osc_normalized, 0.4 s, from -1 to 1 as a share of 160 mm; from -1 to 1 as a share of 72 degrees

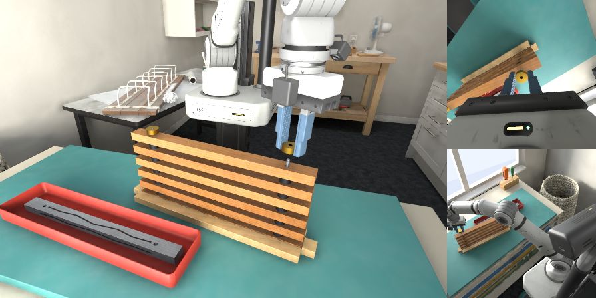R 638 345 240, 0 0 -100, 51 86 0, 26. Base. Camera 1041 370 429, -84 -30 -45, -34 94 1

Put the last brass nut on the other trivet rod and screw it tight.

[0.000, 0.001, -0.013, -0.001, 0.000, 0.005, 0.99, 0.000, 0.000, 0.000]
